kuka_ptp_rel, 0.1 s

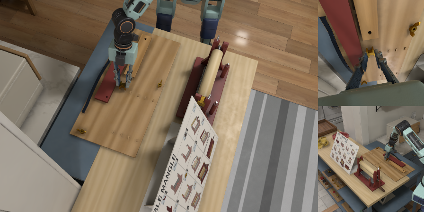R joints 10 53 -27 90 50 35 -58, 592 -270 50, 28 -2 -96, 12 99 1, 26. Torso joints 436. Base. Camera 1169 -136 1108, -42 2 -91, -8 100 5

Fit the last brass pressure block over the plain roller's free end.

PTP_REL {A1 -0.30, A2 -0.90, A3 -0.41, A4 0.20, A5 -0.65, A6 0.69, A7 0.36}
GRIP(14.7)
